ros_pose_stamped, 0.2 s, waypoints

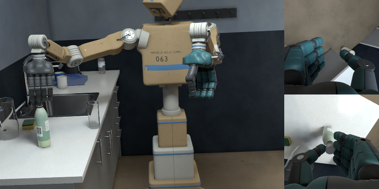R 522 -668 266, 13 -3 -99, 95 30 12, 21, tips 0 -31 180, 43 16 183, 14 16 183, -14 16 183, -43 16 183. L 761 76 321, 36 -8 -93, 78 -53 34, 49, tips 0 39 180, 43 -35 184, 14 -35 184, -14 -35 184, -43 -35 184. Camera 2326 -108 772, -96 -3 -28, -2 100 -5
right_pose: {position: {x: 0.5217, y: -0.6676, z: 0.2659}, orientation: {x: 0.591, y: 0.803, z: 0.028, w: 0.062}}
right_gripper: {position: 0.0211}
right_thumb: {thumb_x: 0.0000, thumb_y: -0.0306, thumb_z: 0.1802}
right_index: {index_x: 0.0427, index_y: 0.0163, index_z: 0.1833}
right_middle: {middle_x: 0.0142, middle_y: 0.0163, middle_z: 0.1833}
right_ring: {ring_x: -0.0142, ring_y: 0.0164, ring_z: 0.1833}
right_little: {little_x: -0.0427, little_y: 0.0163, little_z: 0.1833}
left_pose: {position: {x: 0.7611, y: 0.0760, z: 0.3207}, orientation: {x: 0.863, y: 0.469, z: 0.139, w: 0.122}}
left_gripper: {position: 0.0487}
left_thumb: {thumb_x: 0.0000, thumb_y: 0.0390, thumb_z: 0.1805}
left_index: {index_x: 0.0427, index_y: -0.0355, index_z: 0.1839}
left_middle: {middle_x: 0.0142, middle_y: -0.0354, middle_z: 0.1839}
left_ring: {ring_x: -0.0142, ring_y: -0.0355, ring_z: 0.1839}
left_little: {little_x: -0.0427, little_y: -0.0354, little_z: 0.1839}

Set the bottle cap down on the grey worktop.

right_pose: {position: {x: 0.5213, y: -0.6670, z: 0.2762}, orientation: {x: 0.592, y: 0.803, z: 0.028, w: 0.061}}
right_gripper: {position: 0.0067}
right_thumb: {thumb_x: 0.0000, thumb_y: -0.0158, thumb_z: 0.1758}
right_index: {index_x: 0.0427, index_y: 0.0106, index_z: 0.1810}
right_middle: {middle_x: 0.0142, middle_y: 0.0106, middle_z: 0.1810}
right_ring: {ring_x: -0.0142, ring_y: 0.0106, ring_z: 0.1810}
right_little: {little_x: -0.0427, little_y: 0.0106, little_z: 0.1810}
left_pose: {position: {x: 0.7609, y: 0.0764, z: 0.3206}, orientation: {x: 0.863, y: 0.469, z: 0.139, w: 0.122}}
left_gripper: {position: 0.0484}
left_thumb: {thumb_x: 0.0000, thumb_y: 0.0389, thumb_z: 0.1804}
left_middle: {middle_x: 0.0142, middle_y: -0.0355, middle_z: 0.1839}
left_ring: {ring_x: -0.0142, ring_y: -0.0358, ring_z: 0.1839}
left_little: {little_x: -0.0427, little_y: -0.0355, little_z: 0.1839}
